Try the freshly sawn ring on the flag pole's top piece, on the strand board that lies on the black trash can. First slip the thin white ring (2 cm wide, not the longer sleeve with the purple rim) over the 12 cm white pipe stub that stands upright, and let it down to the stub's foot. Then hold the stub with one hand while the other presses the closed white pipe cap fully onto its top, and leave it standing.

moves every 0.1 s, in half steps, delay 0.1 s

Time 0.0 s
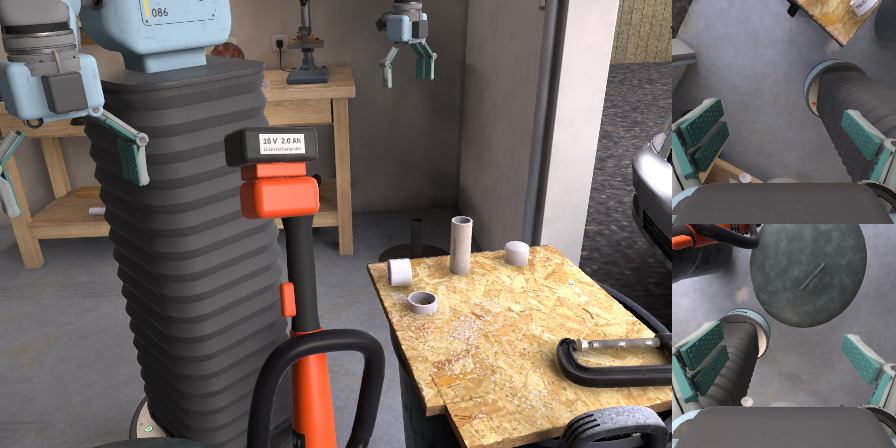C523 R430554390500600500427500431120e405515442 L541559571500600500427500431120e516482622

hold
R500502500 L500502500
R500510500e500510500 L500510500e500510500
R500522500e500524500 L500522500e500524500
R500534500e500536500 L500534500e499538501
R500542500e500544500 L500542500e500544500
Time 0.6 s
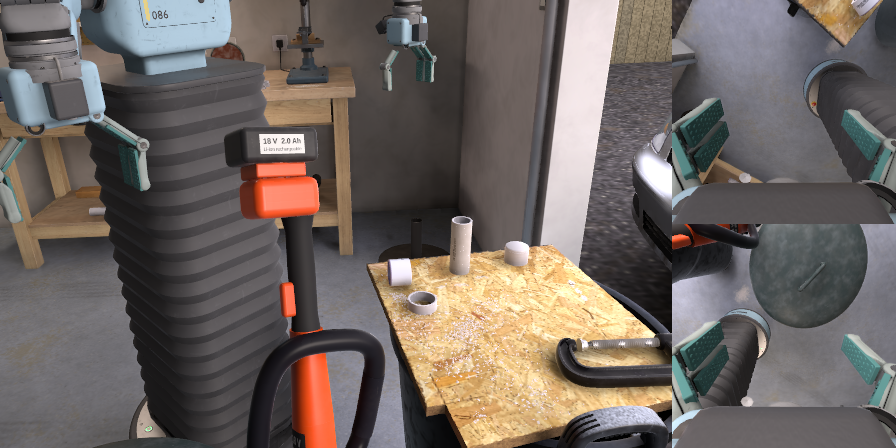C523 R430558390500600500427500431120e405520442 L541563571500600500427500431120e516486622

R500550500e499548501 L500550500e501544499
R500554500e499550501 L499554499e501540496
R500546500e500546500 L500546500e500540497
R500542500e500544500 L500540500e500542500
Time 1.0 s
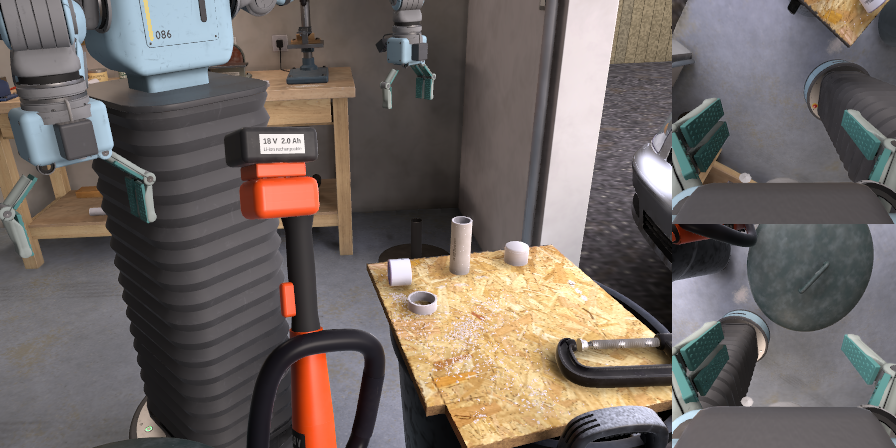C523 R430568390500600500427500431120e405530442 L541573571500600500427500431120e516495621

R500540500e500542500 L500540500e500542500
R499544501e500544500 L500544500e500542500
R500540500e500542500 L500540500e500542500
R500542500e500544500 L500542500e500544500
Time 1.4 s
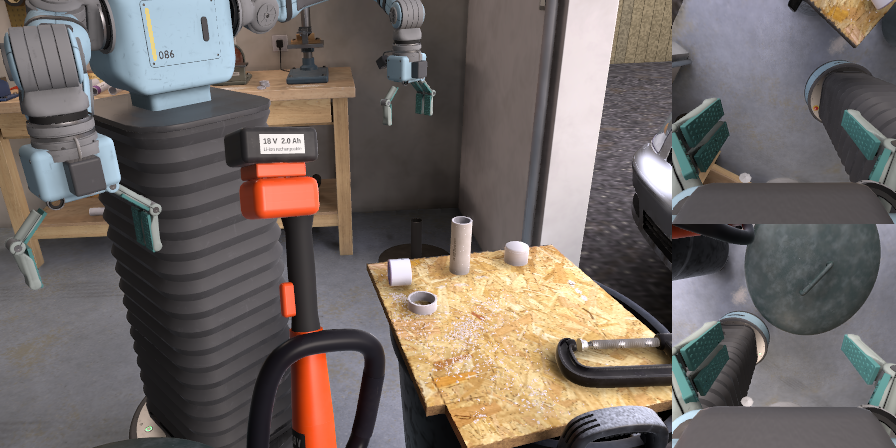C523 R430577391500600500427500431120e405539442 L541582571500600500427500431120e516504621

R500542500e500544500 L499544499e500546500
R500544500e500546500 L500544500e500546500
R500542500e500544500 L500540500e499546501
R499544501e500546500 L500544500e500546500
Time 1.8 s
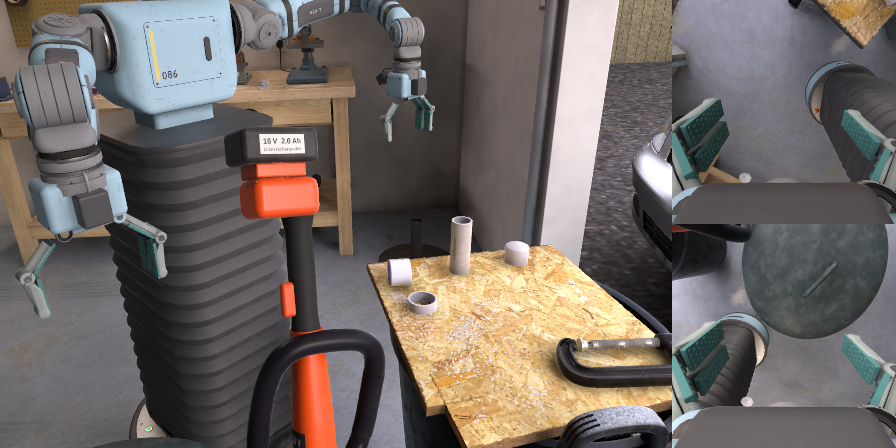C523 R430586390500600500427500431120e405548442 L541591571500600500427500431120e516514621

R499544501e500546500 L499546501e500546500
R500544500e500542500 L499544501e500542500
R500540500e500538500 L500540500e500538500
R500538500e500538500 L500538500e500538500
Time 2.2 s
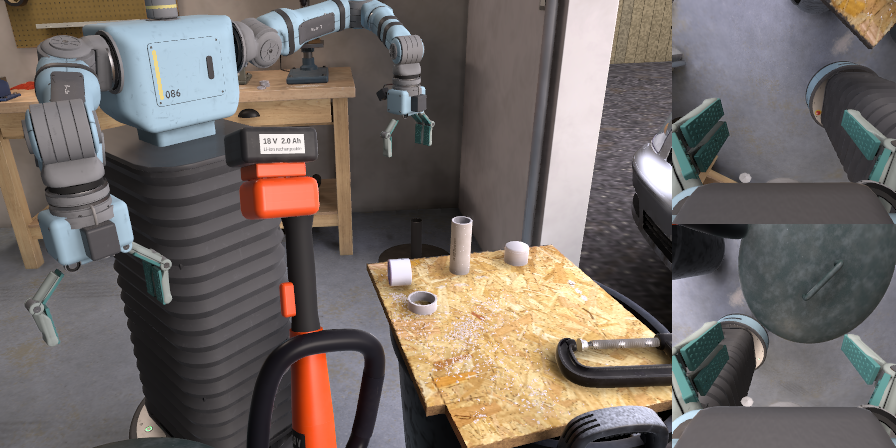C523 R430597391500600500427500431120e405557442 L541602571500600500427500431120e516523621

R500536500e500538500 L500536500e500538500
R500534500e500538500 L499534499e499540501
R500526500e501532499 L500524500e499540504
L500512500e499526504
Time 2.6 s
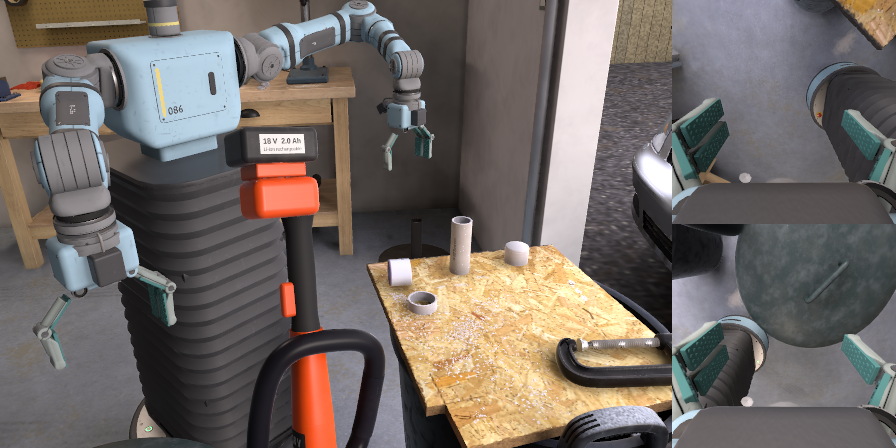C523 R430604390500600500427500431120e405565442 L541608571500600500427500431120e516531622

Le499506501
hold
hold
hold
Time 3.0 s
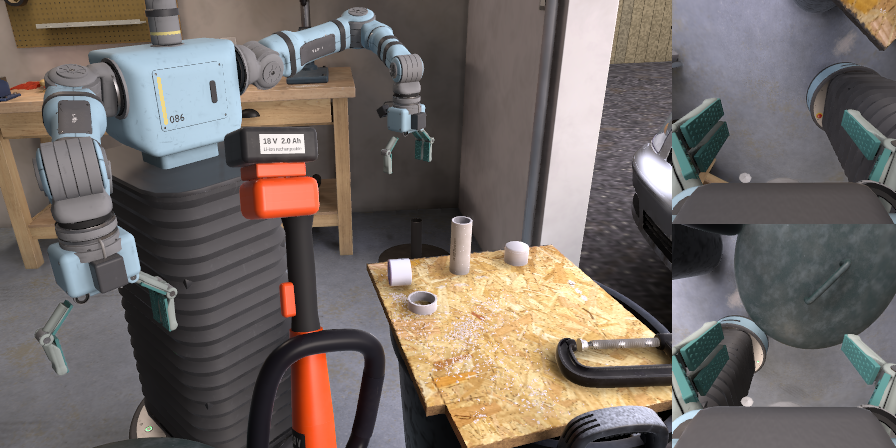C523 R430604390500600500427500431120e405565442 L541609571500600500427500431120e516532622

L499502499500500500460
L496508490494504500460
L493514479486510500460
R499502501 L487522465477516500460
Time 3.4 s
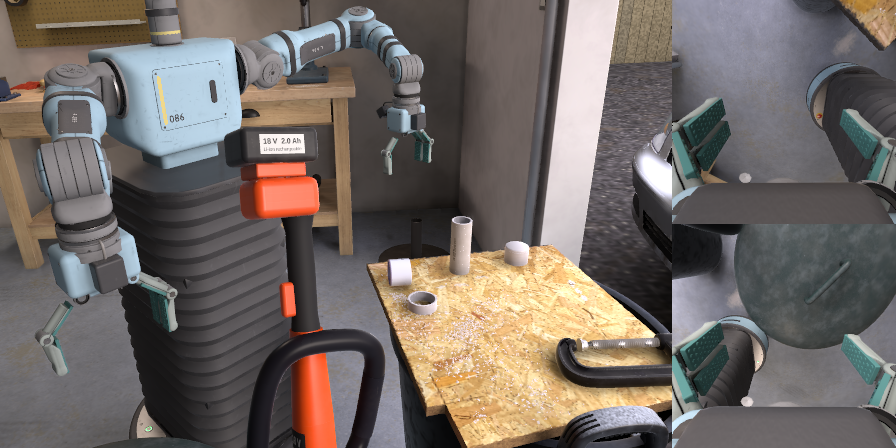C523 R430604390500600500427500431120e405565442 L540610569500600497426498433104e515535623

L484528451472518497474e489610526
L482528438469520497500e485634519
L481526428467522496500
L482524421470522496500
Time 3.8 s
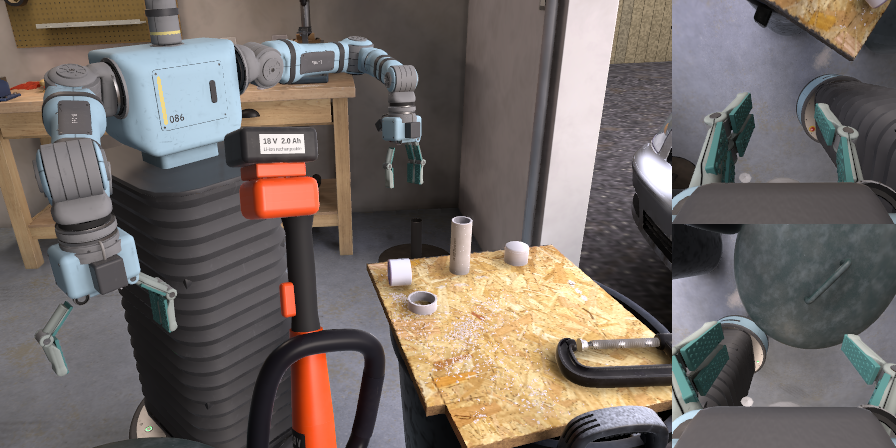C523 R430604391500600500427500431120e405566442 L537615558499597477417486445069e513559626

L482520412470520496500
L488514410470518496500
L489510411472516495500
L492508411474514495500
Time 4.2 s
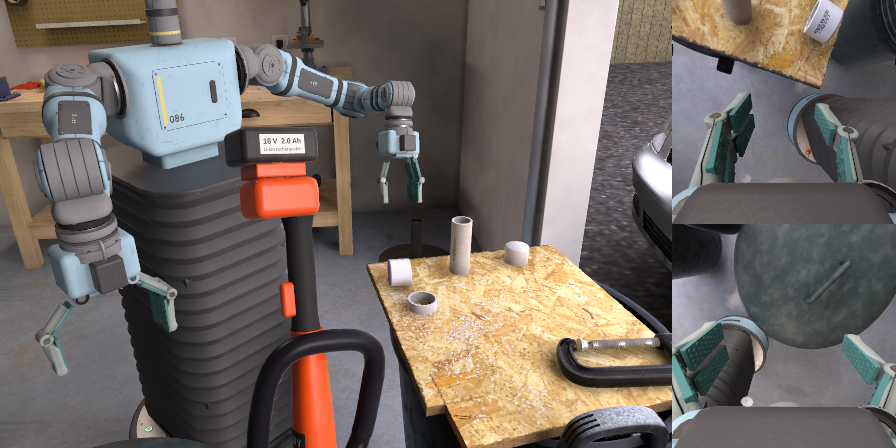C523 R430604391500600500427500431120e405566442 L534619540497590458410479462069e509584615

L494504410476512493500
L496502412480510492500
L499502409482512490500
L503502411482512490500
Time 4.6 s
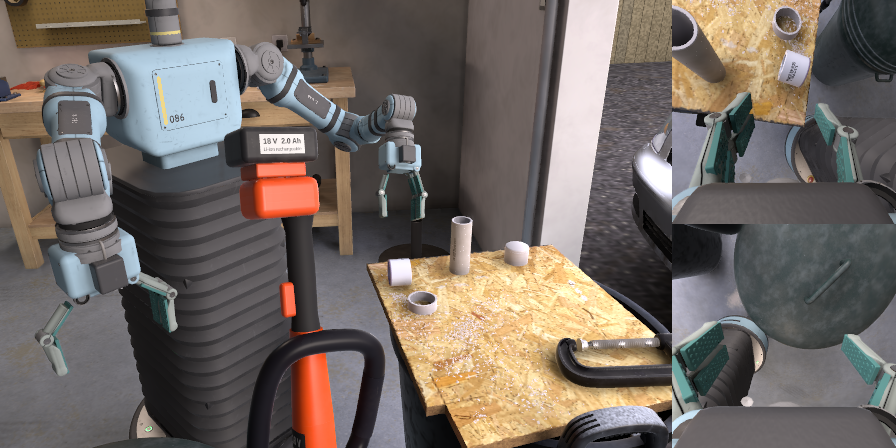C523 R430604391500600500427500431120e405566442 L533619519496582443405479476069e505599597

L506504411483512489500
L511512415486514486500
R500500500 L515522419486516483500
L518532425489518483500
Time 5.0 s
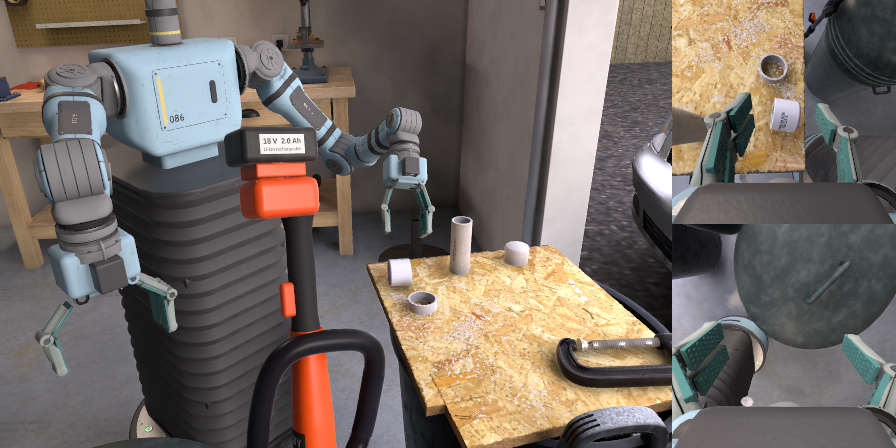C523 R430604391500600500427500431120e405566442 L534621502495576435402484488069e501605578

L519540429490518482500
L518546433491520483500
L515546445494518483500
L511540457497516486500
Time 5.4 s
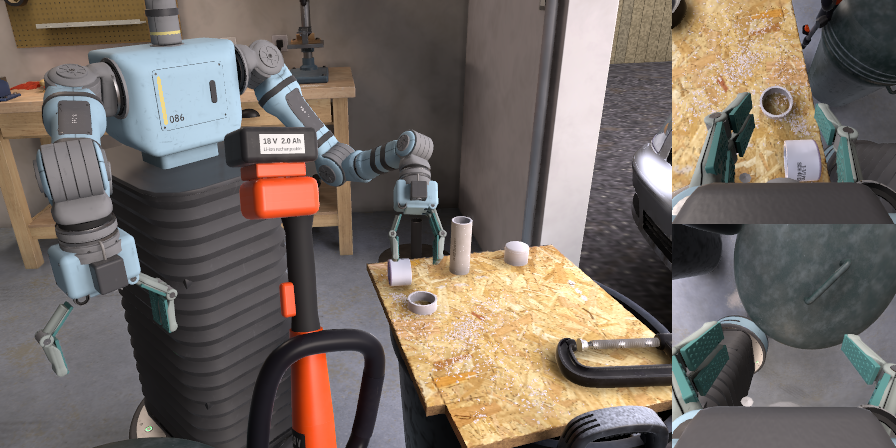C523 R430604390500600500427500431120e405566442 L538631485492572431400496506069e499604564

L505528472498510490500
L503518486
L503508500500500497500
hold
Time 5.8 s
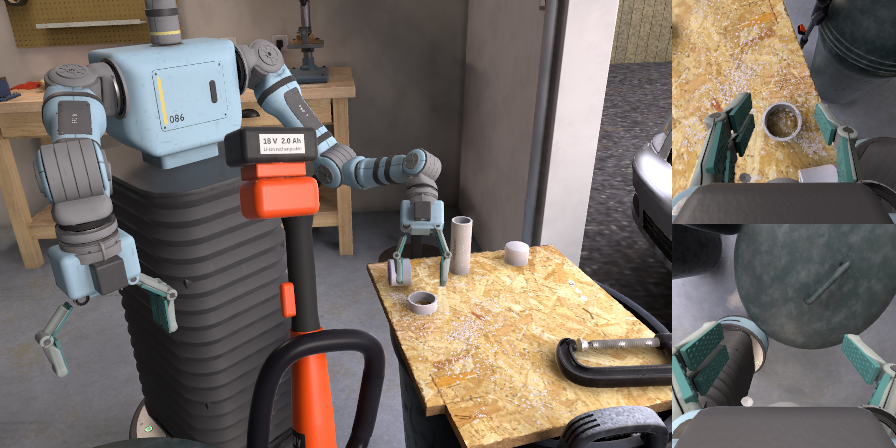C523 R430604390500600500427500431120e405566442 L538634481492572431401500512069e498603560

hold
hold
hold
L501500501
L503500503
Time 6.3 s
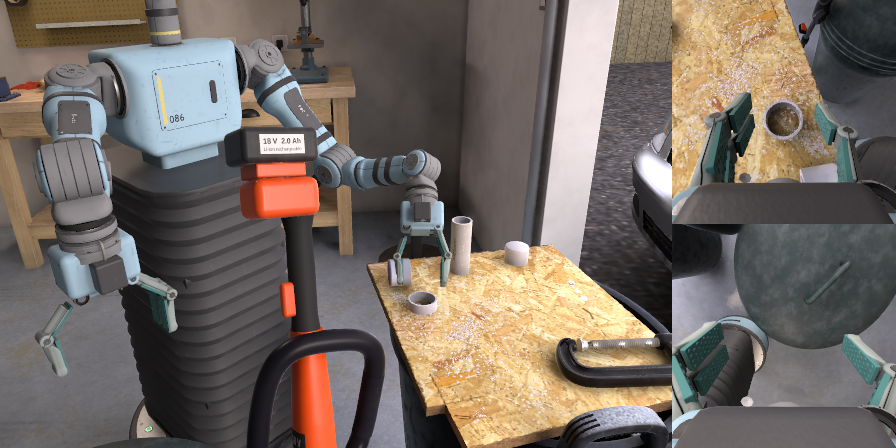C523 R430604390500600500427500431120e405566442 L538635481492572431401500512069e498603560

hold
hold
hold
L499514493
L498528487
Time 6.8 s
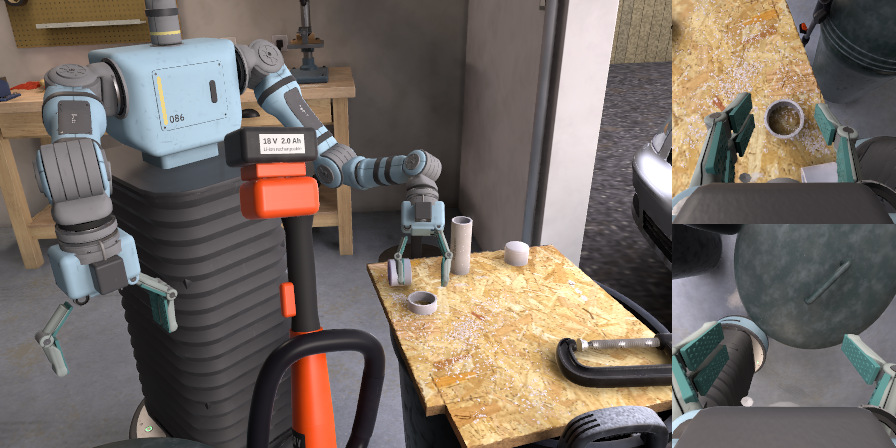C523 R430604390500600500427500431120e405566442 L539635481492572431401500511069e498603560

L497532489
L499530496
L500526500500498500500
L500520500
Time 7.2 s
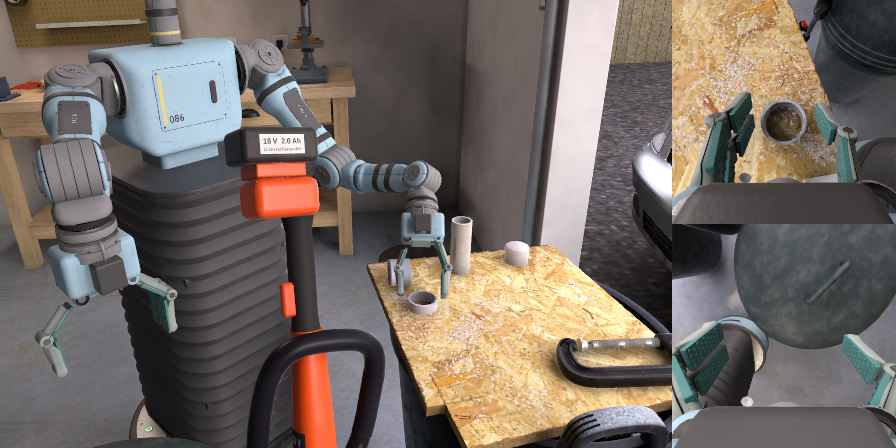C523 R430604390500600500427500431120e405566442 L538642479492572431401500512069e498603558

hold
L500502500
hold
L499500501500500500478
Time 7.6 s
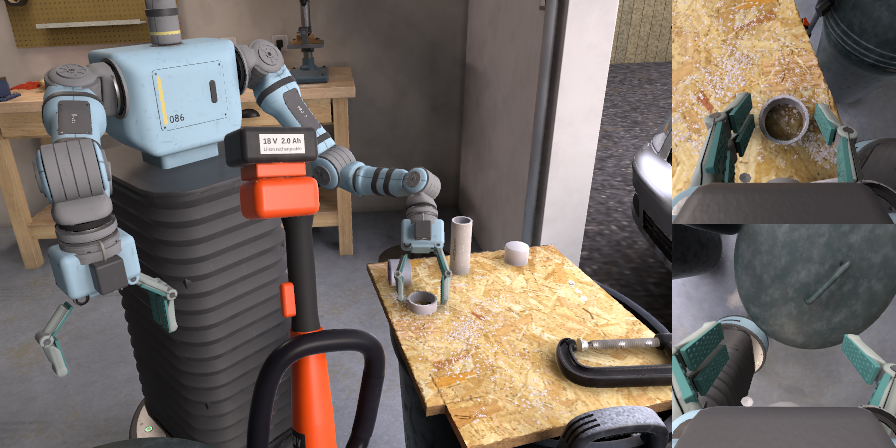C523 R430604390500600500427500431120e405566442 L538643479492572431401500511069e497603558

hold
hold
hold
hold
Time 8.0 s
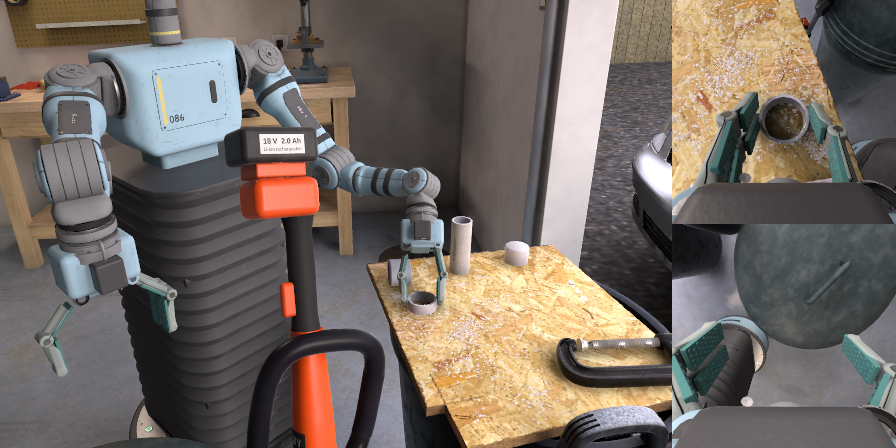C523 R430604390500600500427500431120e405566442 L538643479492572431401500511055e497604559

hold
L500500500500500500491
hold
L500498500
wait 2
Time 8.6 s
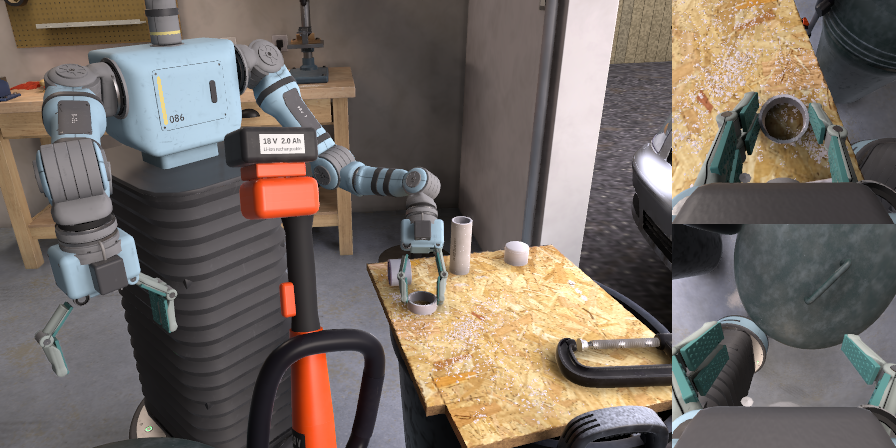C523 R430604390500600500427500431120e405566442 L538643479492572431401500511055e497604558

L499500499
hold
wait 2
L503474503500492500500
L509446508500482500500
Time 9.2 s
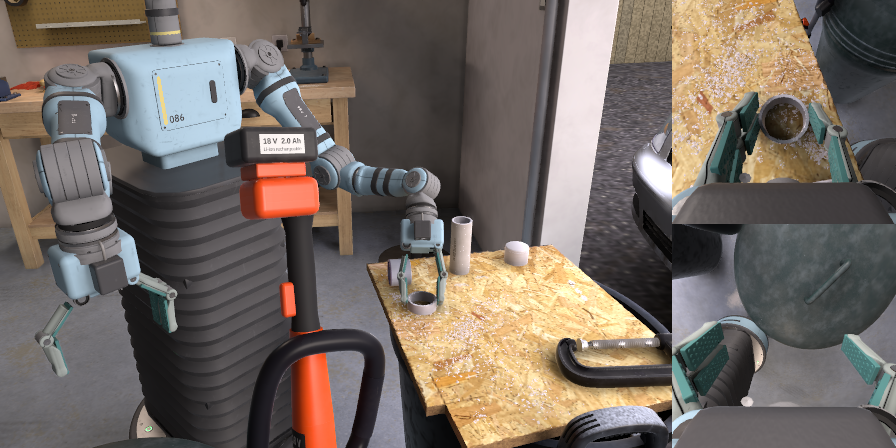C523 R430604390500600500427500431120e405566442 L539641479494572431400500509055e497604559

L514422520500474500500
L523410531500470500500
L531408542499468501500
L537410548499468501500
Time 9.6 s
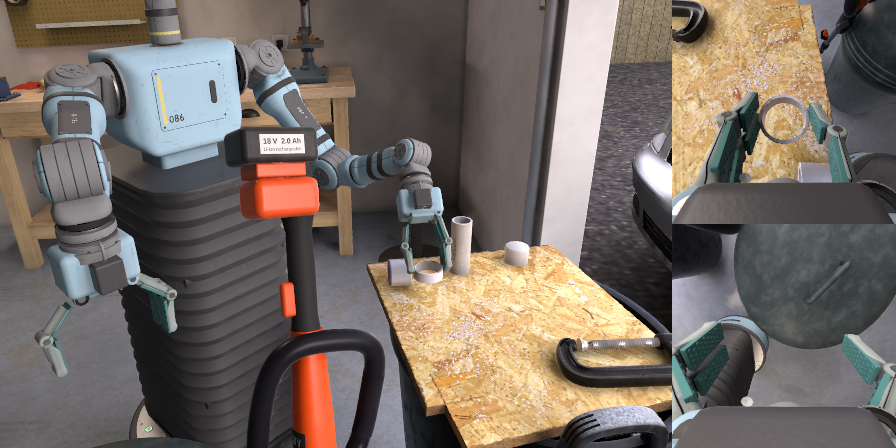C523 R430604390500600500427500431120e405566442 L543624486509572431401500487055e498605564

L543416556499466501500
L547424560500464500500
L553438569500466500500
L557452576500464500500
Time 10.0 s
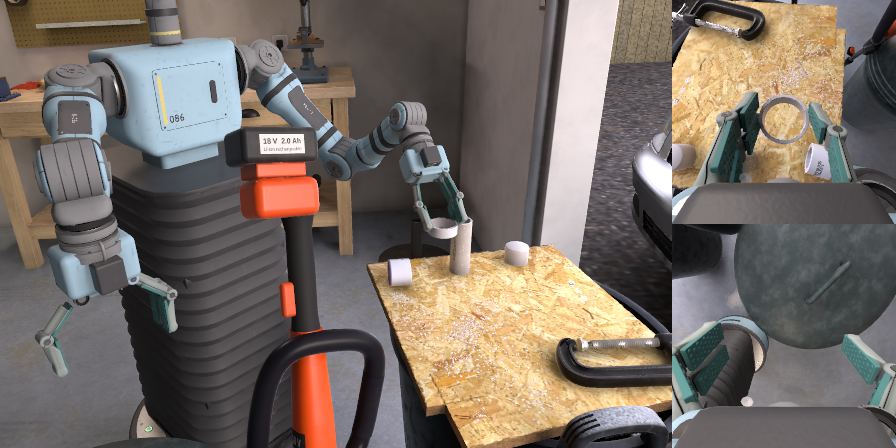C523 R430604390500600500427500431120e405566442 L552608498526572435407500463055e505601573

L557478579500464500500
L554502573500464500500
L537526551500470500500
L519534527500478500500
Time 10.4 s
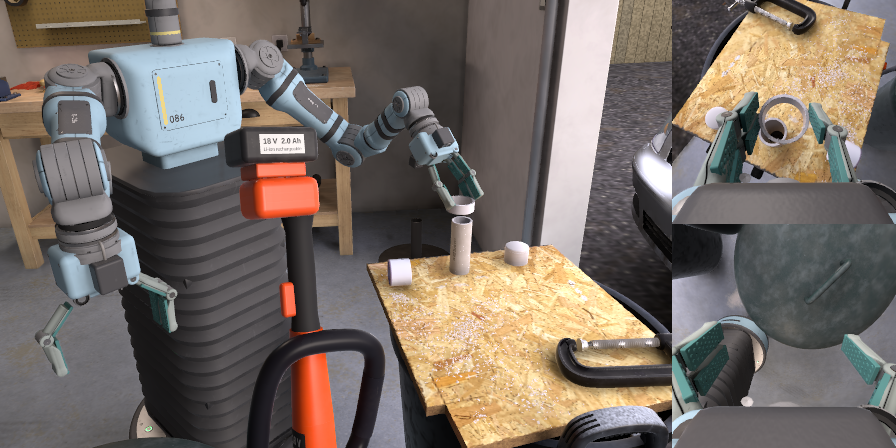C523 R430604391500600500427500431120e405566442 L563608513541572443419499441055e508598585

L506526508501486499500
hold
hold
hold
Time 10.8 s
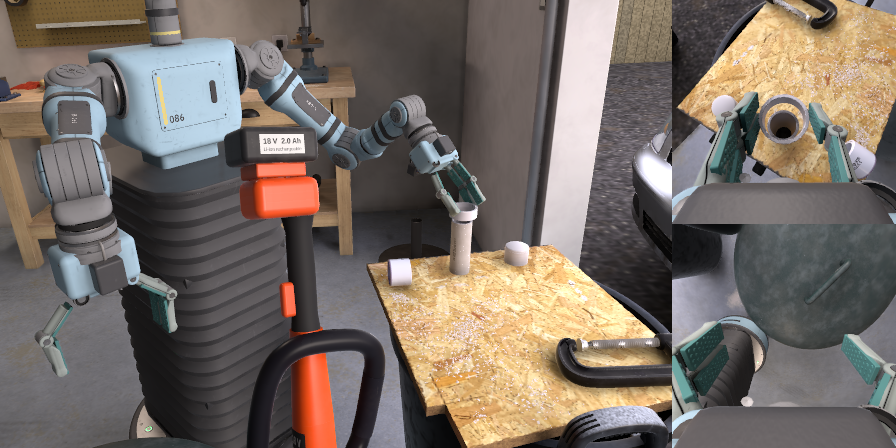C523 R430604390500600500427500431120e405566442 L563611513544572446422500437055e506600585

L499508504499502501500
L499518507
L497524506
L500526503
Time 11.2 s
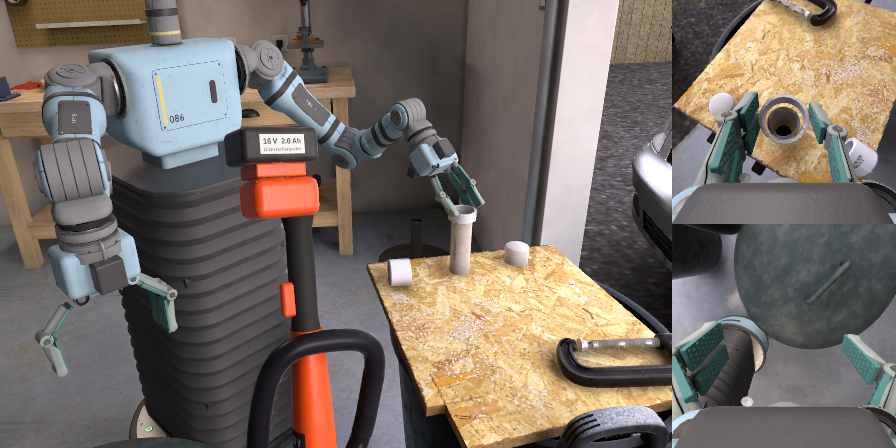C523 R430604391500600500427500431120e405566442 L563614514543572445422499438055e505601587

L500540500
L500552500
L497564500
L499570501
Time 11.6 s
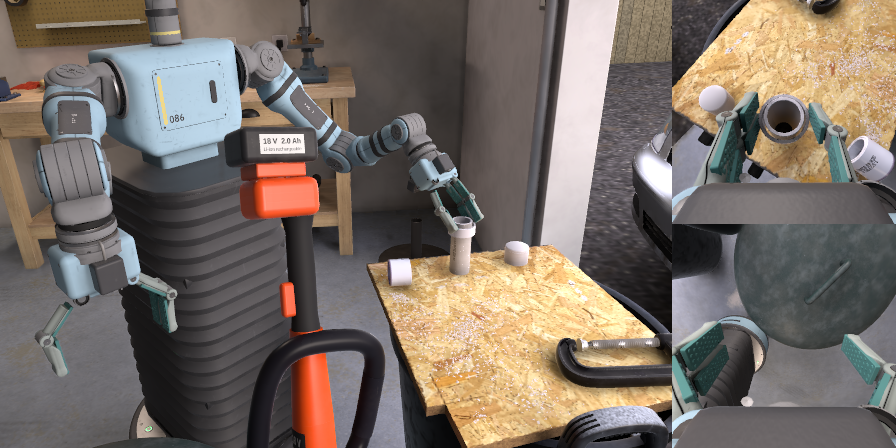C523 R430604390500600500427500431120e405566442 L563624514543572445421499438055e501604588

L499572501
L499570501
L499558501
L499542501
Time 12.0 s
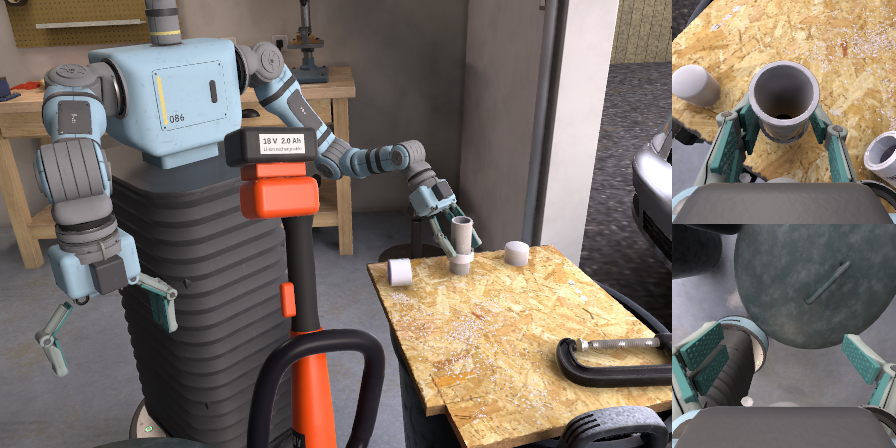C523 R430604390500600500427500431120e405566442 L563638514543572445421499438055e496608587

L499530501
L500522500
L500512500
hold
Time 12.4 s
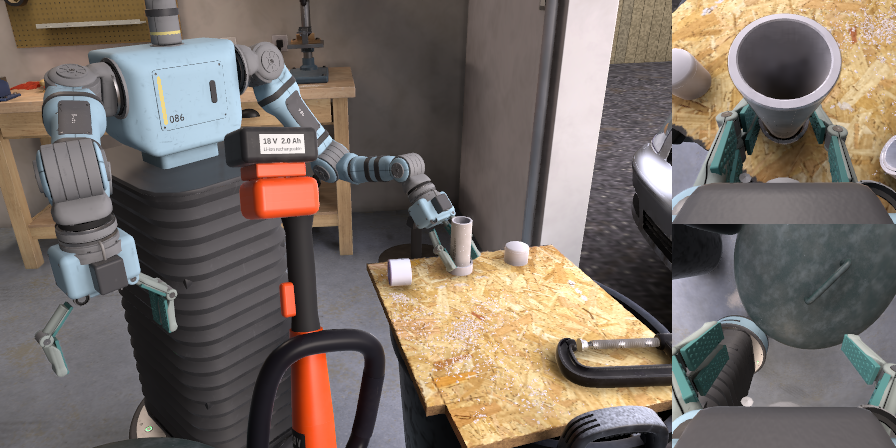C523 R430604390500600500427500431120e405566442 L563643514543572445422499438055e495609587

hold
L500498500501500501515
hold
hold
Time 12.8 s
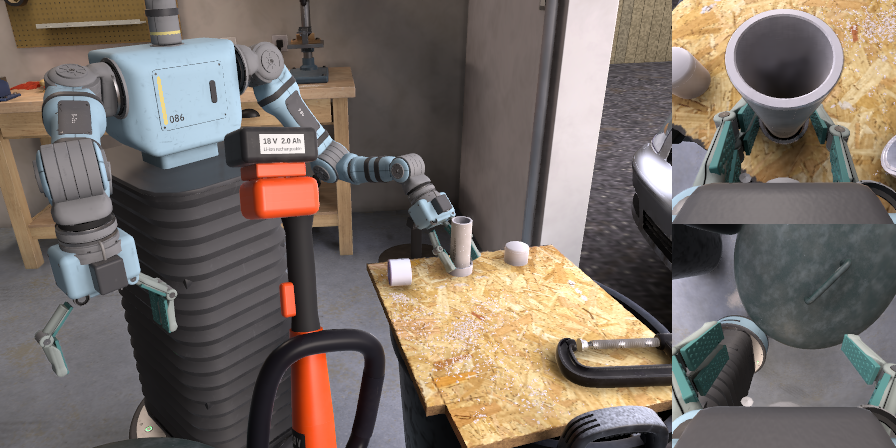C523 R430604391500600500427500431120e405566442 L563643514542572446422499438070e495609586

hold
L497500503
L487494516
L475486534
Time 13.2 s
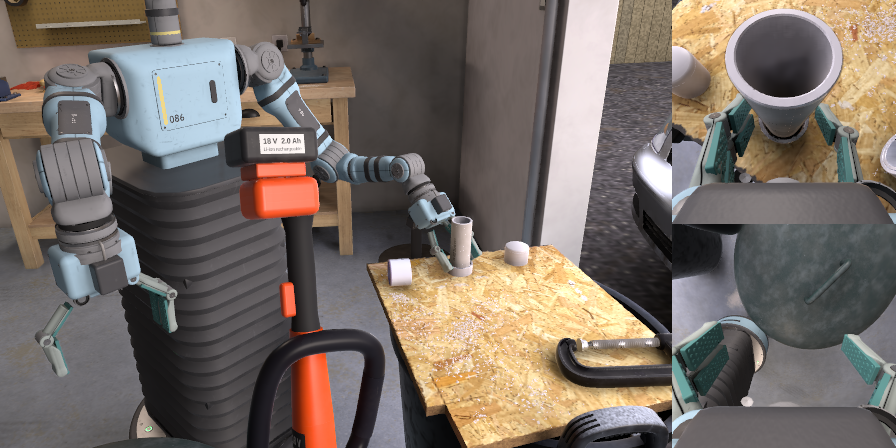C523 R430604390500600500427500431120e405566442 L562643515543572446422499438070e495609588

L464478557
L461472574499498501500
L489464576499496501500
L532462565500494500500
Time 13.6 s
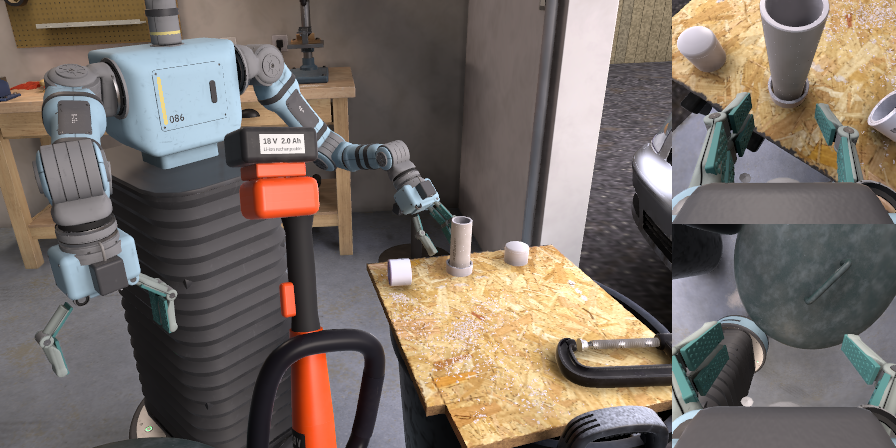C523 R430604391500600500427500431120e405566442 L557636531544572446423499436070e495604607

L571466542500492500500
L595474518500490500500
L605478499501488499500
L607480488501488499500
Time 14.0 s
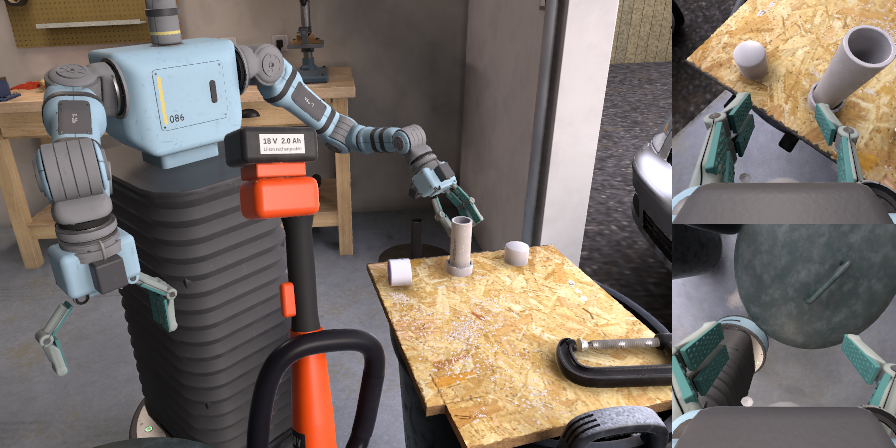C523 R430604391500600500427500431120e405566442 L574631534547572449427499432070e504597605

L602484471501488499500
L592488458501488499500
L566492456501488496500
L542494460
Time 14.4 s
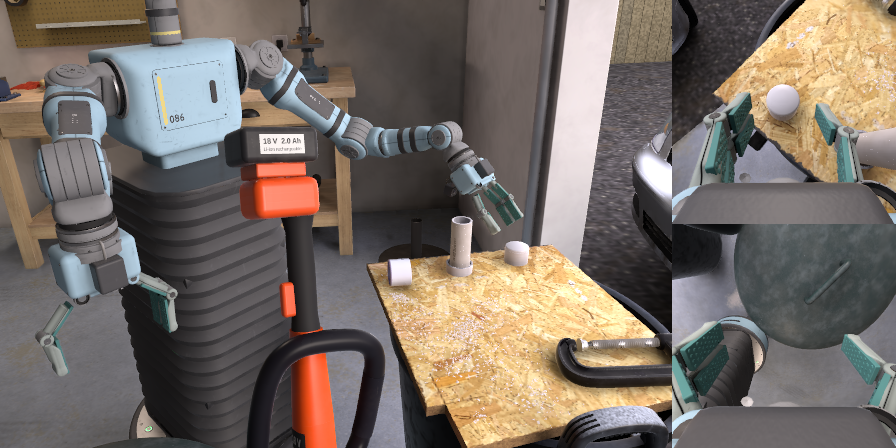C523 R430604390500600500427500431120e405566442 L593629526550572453432499426070e512594585

L521496476500494497500
L507498490
L501500499501498499500
L500500500
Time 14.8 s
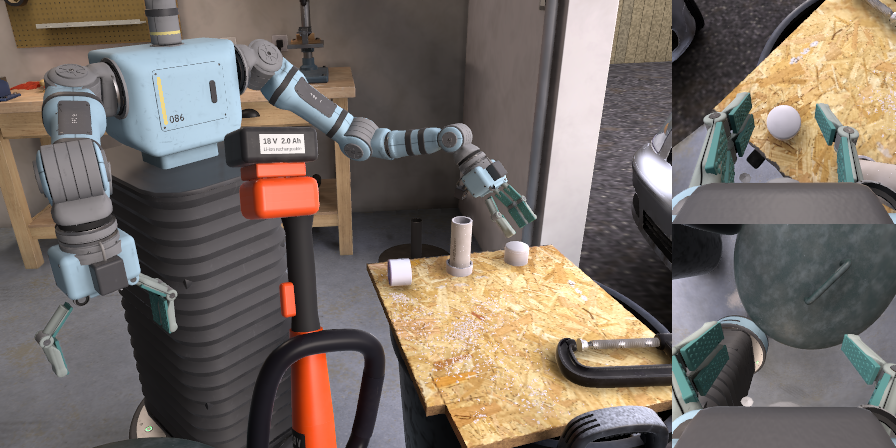C523 R430604391500600500427500431120e405566442 L595628524552572454434499425070e513593579

hold
L500502500
L506514494
L510528490
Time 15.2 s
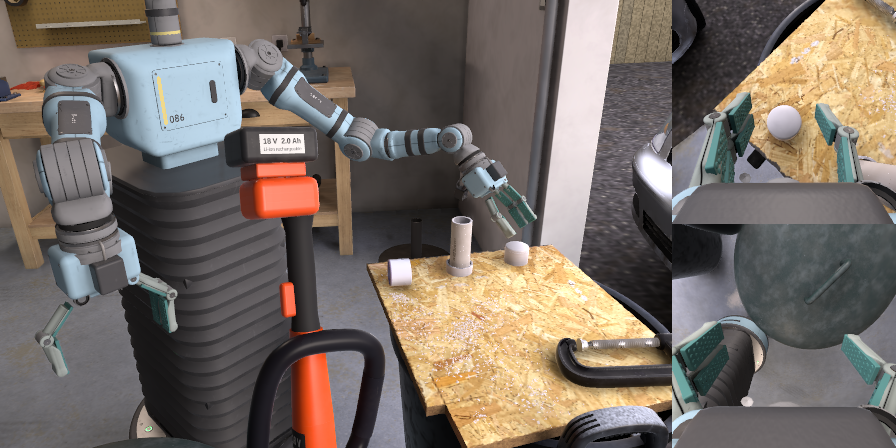C523 R430604391500600500427500431120e405566442 L596629523552572454434500425070e513593578

L508538491
L504540496
L501540499
L500538500
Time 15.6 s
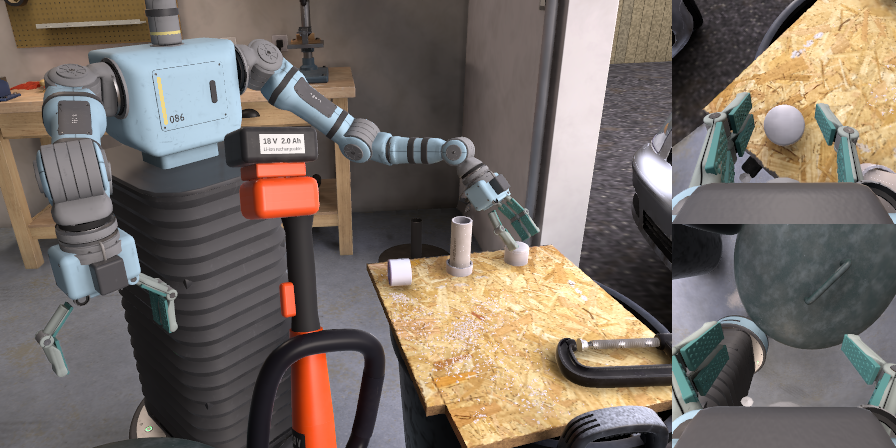C523 R430604390500600500427500431120e405566442 L597638522552572454434500425070e513593575

L500528500
L500518500
L500510500
hold
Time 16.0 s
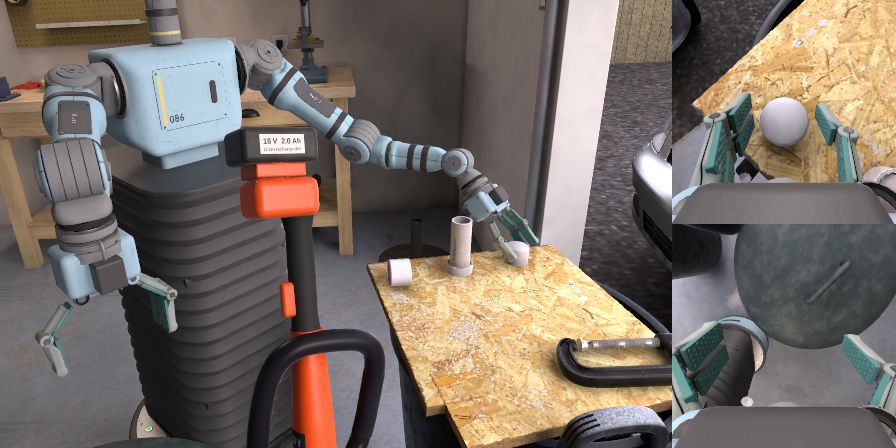C523 R430604390500600500427500431120e405566442 L597642522552572454434500425070e513593573

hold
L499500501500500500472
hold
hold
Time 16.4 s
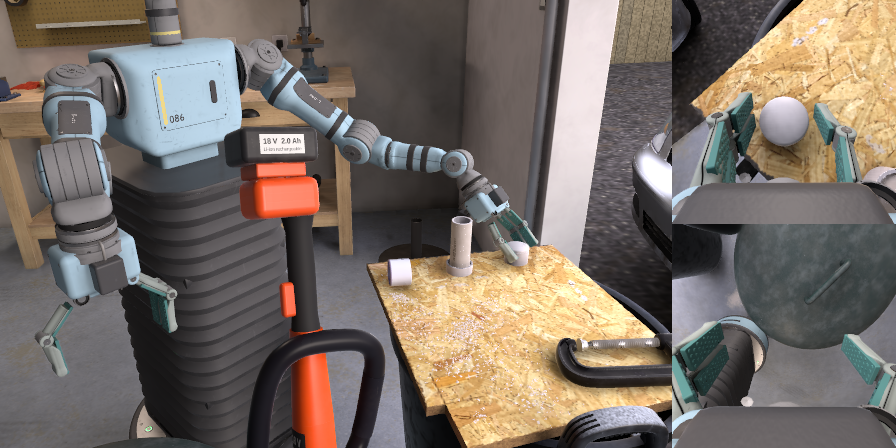C523 R430604391500600500427500431120e405566442 L597643522552572454434500425053e513593573

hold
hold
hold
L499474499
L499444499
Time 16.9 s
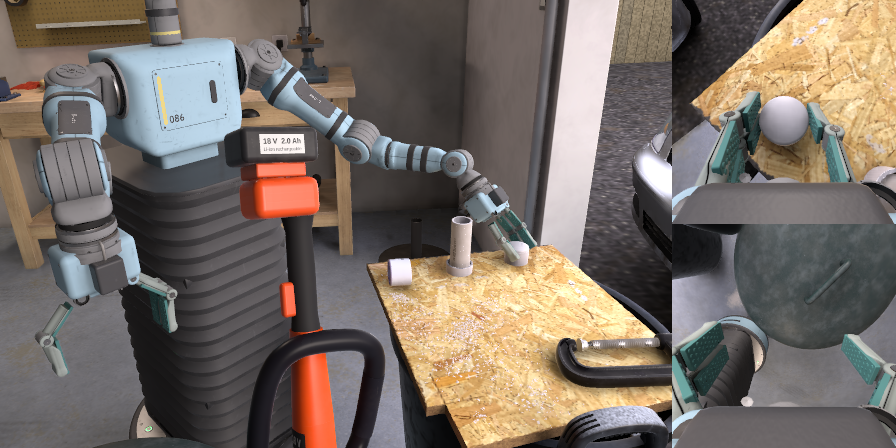C523 R430604390500600500427500431120e405566442 L597641522552572454434500425051e513593574

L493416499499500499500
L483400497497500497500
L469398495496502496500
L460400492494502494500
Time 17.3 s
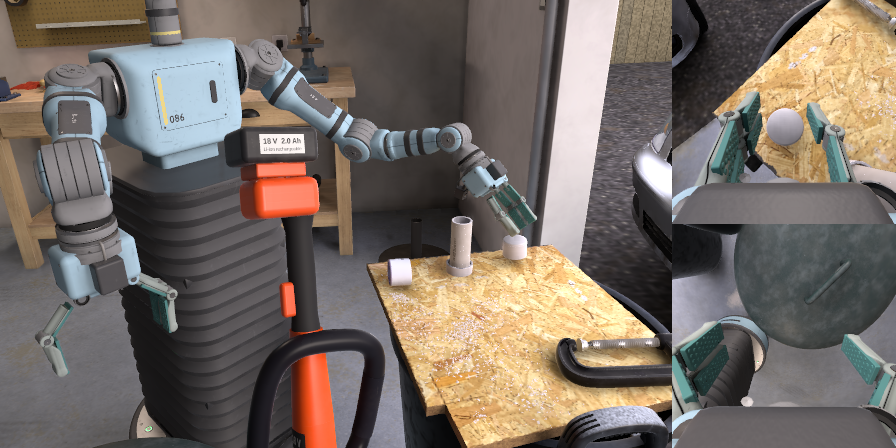C523 R430604391500600500427500431120e405566442 L592619521554570453434501425046e513594580

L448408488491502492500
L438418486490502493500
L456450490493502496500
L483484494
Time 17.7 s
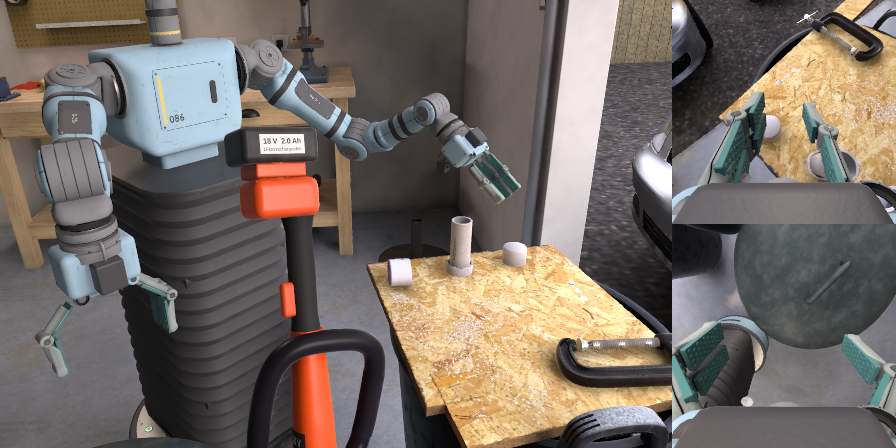C523 R430604391500600500427500431120e405566442 L583605519558565450434500425042e511595586

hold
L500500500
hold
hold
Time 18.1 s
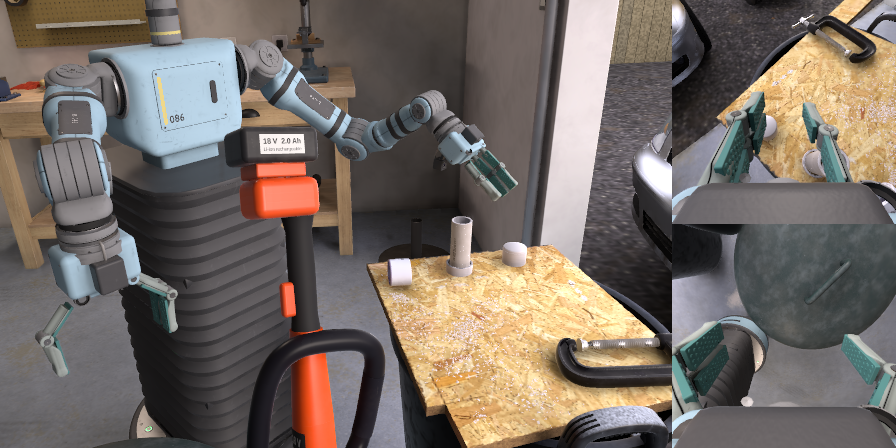C523 R430604390500600500427500431120e405566442 L583605519557565449434500425042e511595586

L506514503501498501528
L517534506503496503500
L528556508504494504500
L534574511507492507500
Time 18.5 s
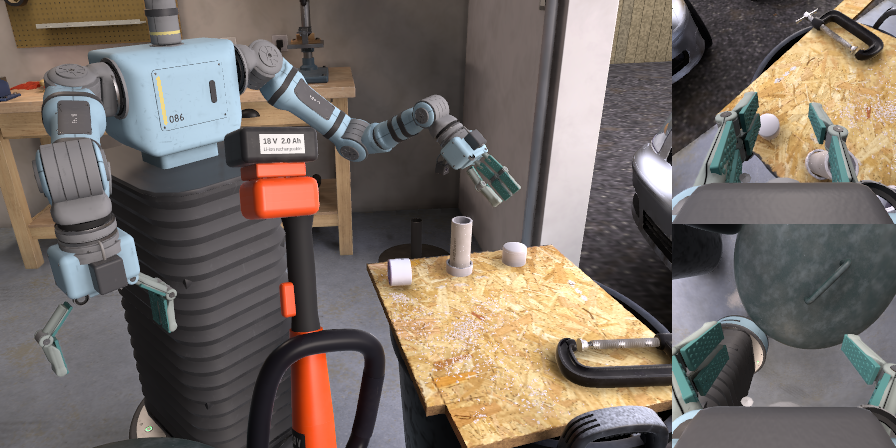C523 R430604391500600500427500431120e405566442 L586612520557567452435500424070e511596585

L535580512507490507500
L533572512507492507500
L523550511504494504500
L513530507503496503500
